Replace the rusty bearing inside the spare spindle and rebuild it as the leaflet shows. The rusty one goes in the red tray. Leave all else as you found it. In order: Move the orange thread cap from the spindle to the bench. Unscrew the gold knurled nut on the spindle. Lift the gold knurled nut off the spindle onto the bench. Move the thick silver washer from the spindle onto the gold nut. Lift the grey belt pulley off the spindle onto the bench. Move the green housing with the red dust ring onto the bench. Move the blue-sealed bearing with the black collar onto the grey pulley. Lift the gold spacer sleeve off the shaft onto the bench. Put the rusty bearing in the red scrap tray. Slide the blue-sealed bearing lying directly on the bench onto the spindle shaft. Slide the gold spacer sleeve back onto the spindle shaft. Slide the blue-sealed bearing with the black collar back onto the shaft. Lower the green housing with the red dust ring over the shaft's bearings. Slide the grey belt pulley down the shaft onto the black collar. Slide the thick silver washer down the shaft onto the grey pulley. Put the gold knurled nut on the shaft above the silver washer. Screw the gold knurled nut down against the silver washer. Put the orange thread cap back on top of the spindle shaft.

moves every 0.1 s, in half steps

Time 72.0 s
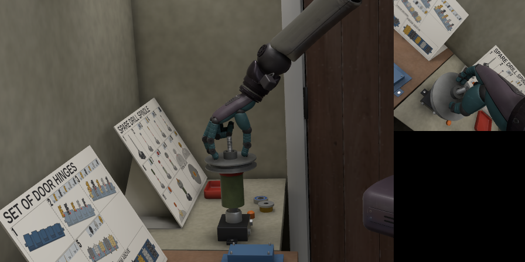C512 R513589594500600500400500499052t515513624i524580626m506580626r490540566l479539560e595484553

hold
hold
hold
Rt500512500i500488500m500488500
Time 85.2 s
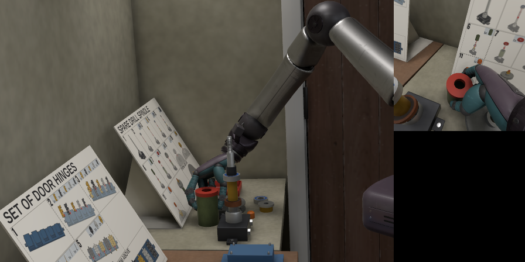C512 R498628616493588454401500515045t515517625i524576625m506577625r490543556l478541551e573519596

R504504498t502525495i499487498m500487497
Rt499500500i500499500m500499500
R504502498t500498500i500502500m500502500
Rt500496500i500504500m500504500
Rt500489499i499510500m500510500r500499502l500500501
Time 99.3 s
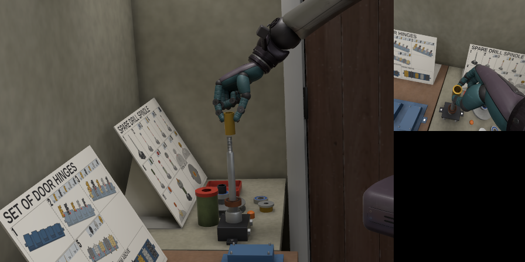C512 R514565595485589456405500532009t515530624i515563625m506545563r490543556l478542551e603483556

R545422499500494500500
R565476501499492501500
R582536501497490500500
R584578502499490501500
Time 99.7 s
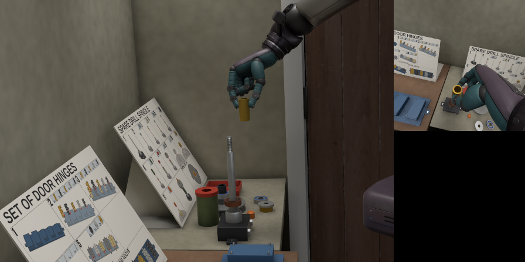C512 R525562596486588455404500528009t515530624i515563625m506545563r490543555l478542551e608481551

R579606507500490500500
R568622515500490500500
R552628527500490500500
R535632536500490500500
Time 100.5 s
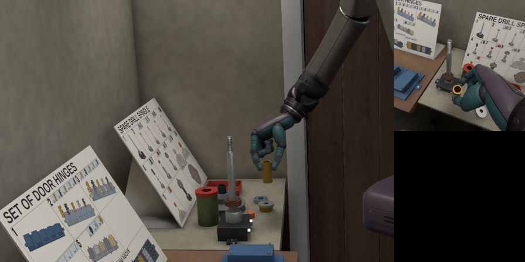C512 R535604607492588453402500517009t515530624i515563625m506545563r490543555l478542551e596492577

R491634538501496499500
R492628528501496501500
R496610516
R499584507
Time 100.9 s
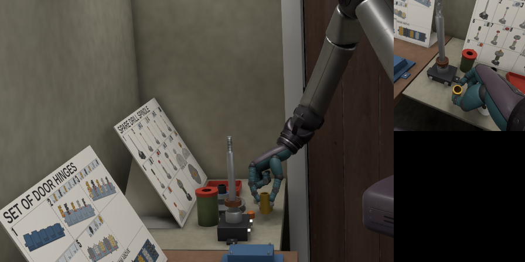C512 R533625612493588453401500515009t515530624i515563625m506545563r490543555l478542551e590505594

R500550503
Rt501516495
hold
hold
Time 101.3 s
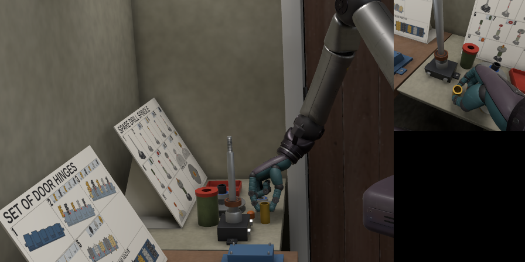C512 R533630612492588453401499515009t515530624i515563625m506545563r490543555l478542551e589510598

hold
Rt500508498i501492498
Rt501500500i500499500
Rt500498500i500502500
R501494499t500496500i500504500
R501476499t500490500i500510500m500500502r500499502l500499501e494484483
R496454496500502500500t500485500i500515500m500498506r501496504l501498505e496470469
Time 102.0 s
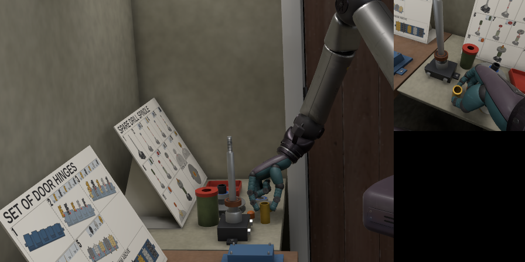C512 R533629612492588453401499515017t515525624i515569625m506545563r490543556l478542551e589509597

R467442485500512500500t500488500i500511500m500498507r500499505l500499503
R434442470500520500500t500494500m500499507r500499503l501498503
R408456445500526500500m500500505r500501504l501498503
R402470426500526500500l501499503
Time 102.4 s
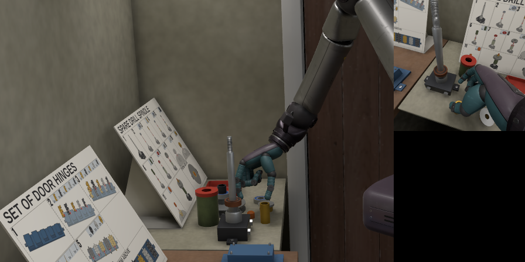C512 R525620608488588454403499524033t515513624i515580625m506543572r490541561l479539556e588503589

R423486418500520500500m500500502r500501503
R452492426r500500502l500500502
R478498451
Rr500499501
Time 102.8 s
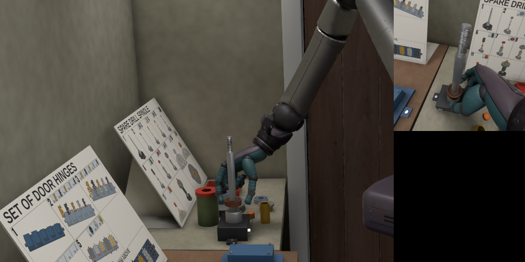C512 R514618596484588455405500532033t515513624i515580625m506543574r490541565l479539559e586500584

R500498492500500500500r500499501
Rr500499501
hold
hold
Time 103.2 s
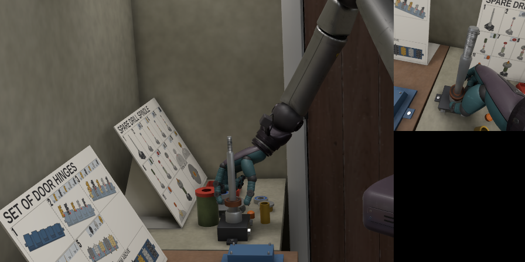C512 R514618595485588455405500533033t515513624i515580625m506543574r490540566l478539559e586499583

R503500500t500512500i500488500
R503500500500498500500t501507500i501493500
Rt500503500i500497500
Rt500500499i500497500
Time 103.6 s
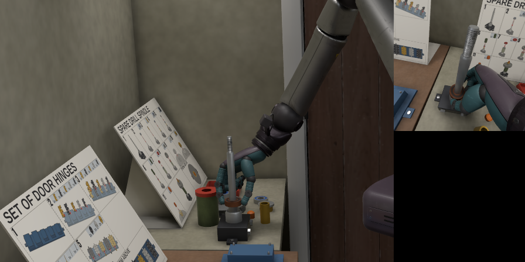C512 R514618595485588455405500532023t515520624i515574626m506543574r490540566l478539559e586499584

Rt501512498i501485497m500500498r500500499l500501499
Rt502522495i503475493m500500497r500500497l501500497
Rt502527492i504471490m500500497l501501497
R503494500m500500497r500500497
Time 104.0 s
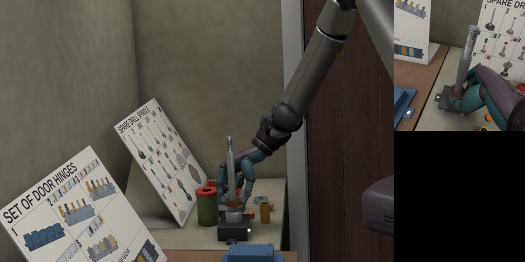C512 R514618595485588455405500532019t515523624i515571625m507543571r490540563l479540556e586500584

R504478498t502527492i504471490m500500497r500500497l501501498
R503454500500502500500m500500497l500500498
R503418500m500500497r500500497l500500498
R503388500
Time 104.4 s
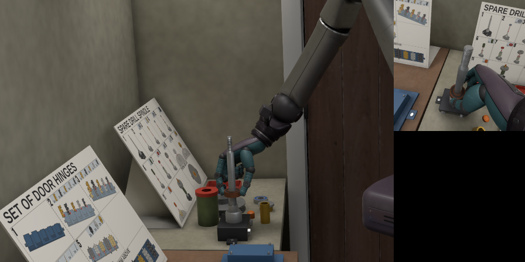C512 R513610595485588455405500532019t515523624i514571625m507543567r490540560l479540554e588496580

R503366500m500500497r500501497l500501498
R503356500
R503352500
R504352501m500501498r499501499l500501498
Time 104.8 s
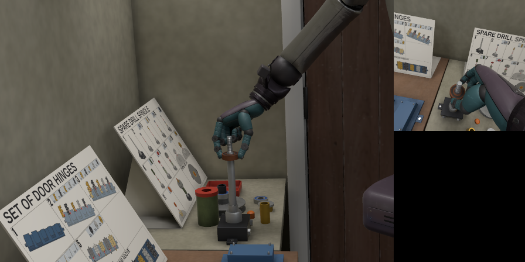C512 R513587595485588456405500533019t515522624i514570625m507543564r490541557l479541552e596487566

R504360501
R504378507500502500500
R502422524501506499500m500501499r500501499
R500470547503512500500
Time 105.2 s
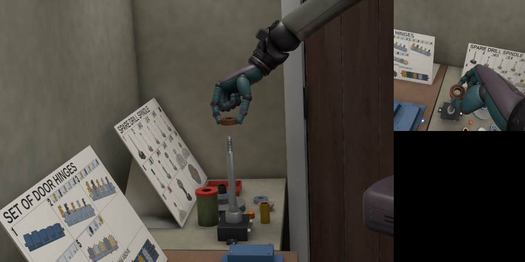C512 R514569597484589457406500534020t515522624i514570625m507545562r490542556l478542551e602483556

R499520574504520498500
R498556595506526497500e461520543
R500576608506530497500
R500586610507532496500
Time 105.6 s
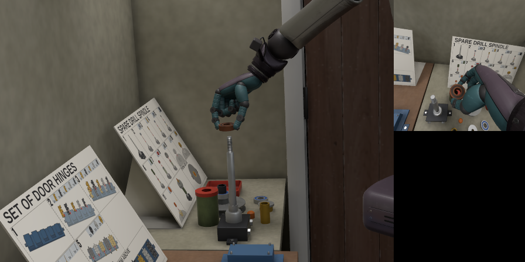C512 R513577613480590461412500547020t515522624i514570625m507545562r490542556l478542551e597486562

R498586612508532497500
R498588612508532497500
R498588615508532497500
R498588615507532496500
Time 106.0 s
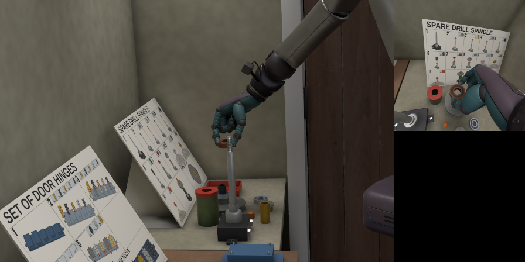C512 R512592632475592469422500562020t515522624i514570625m507545562r490542556l478542551e590492574

R498588615507532496500
R498588615507534496500
R497588613507534496500
R497586613506534494500
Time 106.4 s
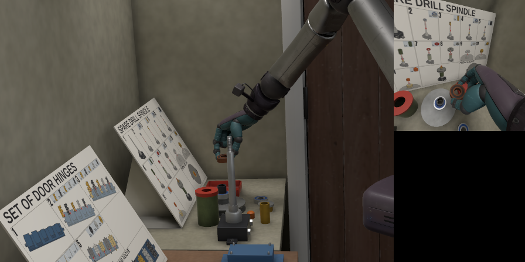C512 R511607651473593476435500576020t515522624i514570625m507545562r490542556l478542551e583502585

R497586610506532494500e443580554
R495582606506530494500e442584547
R496568588506526497500e450574535
R497552569506520497500e462560525
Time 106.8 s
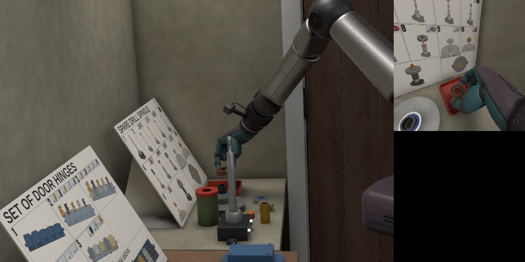C512 R510620668473595483448501585020t515522624i514570625m507545562r490542556l478542551e574515594

R498530540
R500512520
hold
R503498500500502500500
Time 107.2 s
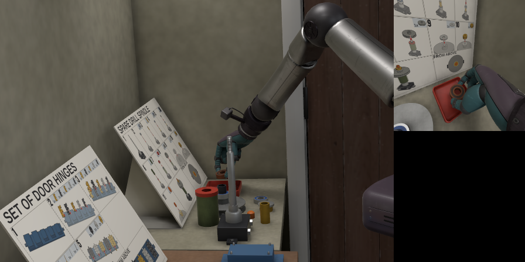C512 R510623672473595485451500587020t515522624i514570625m507545562r490542556l478542551e571520595

hold
Rt502527492i505472491r500501500
hold
R501510501
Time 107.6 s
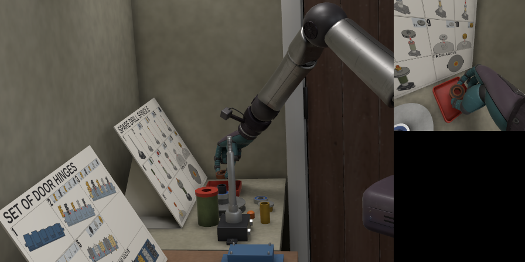C512 R510623672473595485451500587020t514522624i517570626m507545562r490543556l478542551e571520595

R501530501
R501552501
R501562501
R501556499
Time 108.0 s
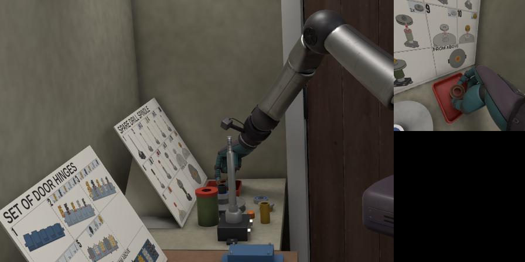C512 R510632673473595485451500587020t513523624i517570626m507545562r490543556l478542551e571524599

Rt504528491
R501512499
hold
hold
Rt502514497i500485496
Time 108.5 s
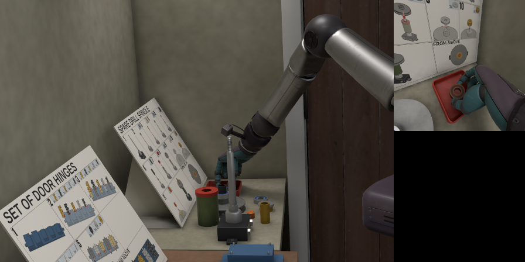C512 R510635673473595485451500587020t514523624i517571626m507545562r490543556l478542551e572526601

Rt500499500i500499500
Rt500498500i501502500
R501496499t500497500i501504500
R501480499t500492500i500509500m500499503r500499502l500499501
